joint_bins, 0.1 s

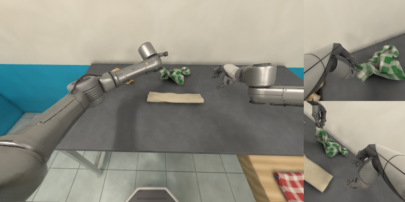R joints 67 87 -92 120 14 -35 92, 658 -355 962, 30 4 -95, 94 12 31, 50, tips 13 18 134, 25 84 135, 7 84 135, -11 84 132. L joints 70 17 -60 62 36 -54 71, 853 -56 921, 12 -31 -94, -99 -3 -11, 0, tips 19 -50 132, 25 -62 136, 7 -59 134, -12 -56 131. Torso joints 690. Base. Head 0 48. Camera 135 -2 1387, 67 0 -75, 0 -100 0

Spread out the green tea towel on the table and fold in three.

128 128 128 128 128 128 128 122 128 128 128 128 128 128 128 128 128 128 128 128 126 132 130 138 120 124 134 0 129 126 126 128 129 127 127 128 127 128 128 128 128 128 128 128 128 128
